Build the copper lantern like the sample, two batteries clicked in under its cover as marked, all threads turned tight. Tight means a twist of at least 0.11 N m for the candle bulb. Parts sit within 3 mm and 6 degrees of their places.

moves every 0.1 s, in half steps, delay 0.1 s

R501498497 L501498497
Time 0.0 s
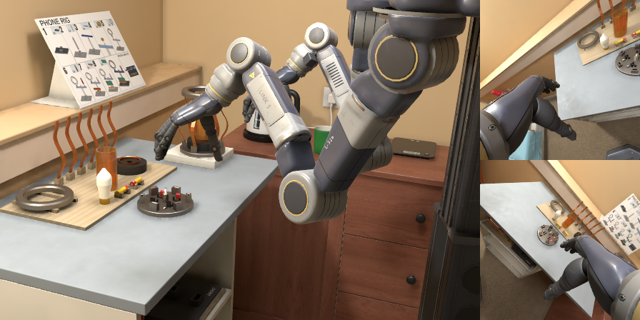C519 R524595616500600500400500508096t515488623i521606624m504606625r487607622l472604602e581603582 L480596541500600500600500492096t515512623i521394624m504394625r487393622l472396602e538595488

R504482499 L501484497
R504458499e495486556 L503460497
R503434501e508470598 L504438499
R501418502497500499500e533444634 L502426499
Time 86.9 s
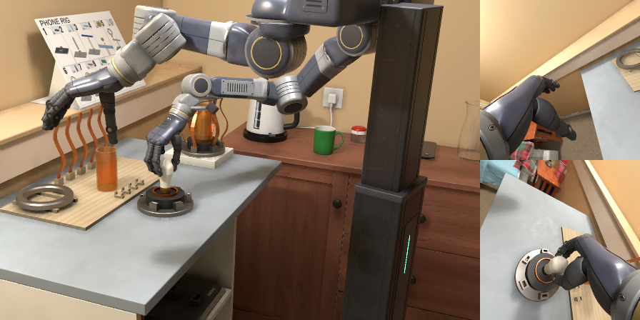C519 R457632618500600499422499438033t514522624i524570625m506570625r490540560l479540554e543592674 L431579518480598502597520490096t515512623i521394624m504394625r487393622l472396602e456537584

R502500499500598500500
R501500502502604499500
R501500502502606499500r500501499l500501499e462506441
R503500501502608499500
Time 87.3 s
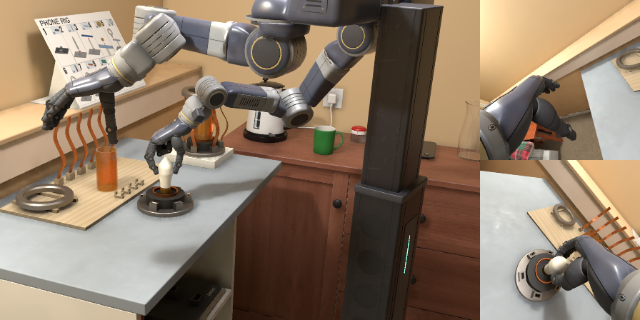C519 R457632618499600498400500507033t514522624i524570625m506569625r490541557l478541552e544599665 L431579518480598502597520490096t515512623i521394624m504394625r487393622l472396602e456537584

R503500503502608499500
R501500504502606499500r499501499l500500499e436472426
R501500504502606499500
R503500503502608499500
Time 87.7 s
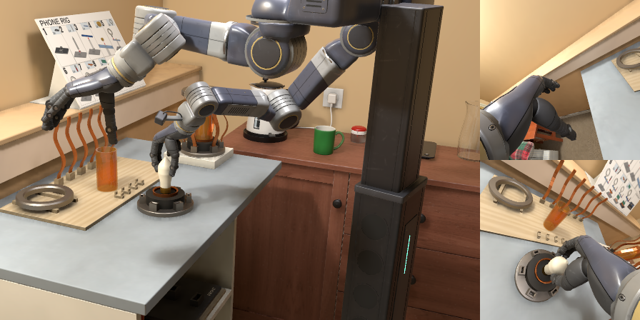C519 R457632618498600499437499577033t514521624i524569625m506569625r490542557l478542551e532597650 L431579518480598502597520490096t515512623i521394624m504394625r487393622l472396602e456537584

R503500503500608500500
R503500503499604498500
R504498501501586497500t505517497i499494499r500501500
R504498501501562497500
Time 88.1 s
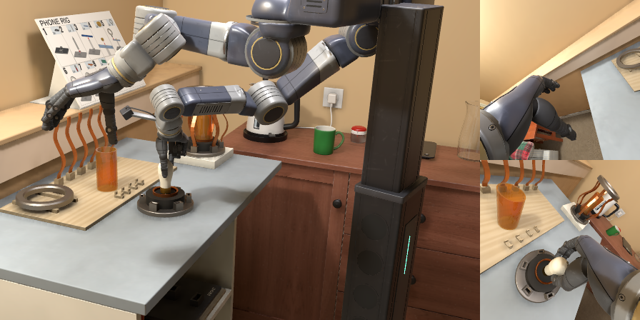C519 R457632618498600501512500599033t513521624i524568625m506569625r490542556l478542551e521587631 L431579518480598502597520490096t515512623i521394624m504394625r487393622l472396602e456537584

R504498501499534498500
R505500503498512501500
hold
hold
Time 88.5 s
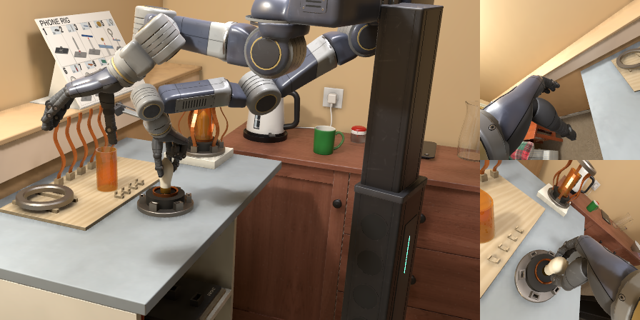C519 R457632618498600502541499591033t514521624i524569625m506569625r490543556l478542551e518580625 L431579518480598502597520490096t515512623i521394624m504394625r487393622l472396602e456537585

hold
Rt503514498i499495499m500496499
Rt501505500i500498500m500498500
R503500501499500498500t500499500i500501500m500501500
Rt500498500i500502500m500502500
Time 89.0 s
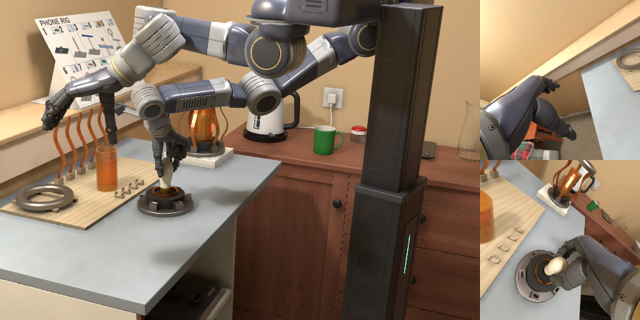C519 R457632618498600502541499591034t514520625i524569625m506569625r490543556l478542551e518580625 L431579518480598502597520490096t515512623i521394624m504394625r487393622l472396602e456537584

R504500501t501497500i500504500m500503500
Rt501497500i500505500m500504500
Rt501496500i500506500m500506500r500500503l500499501
Rt501499500r500498506l501498505
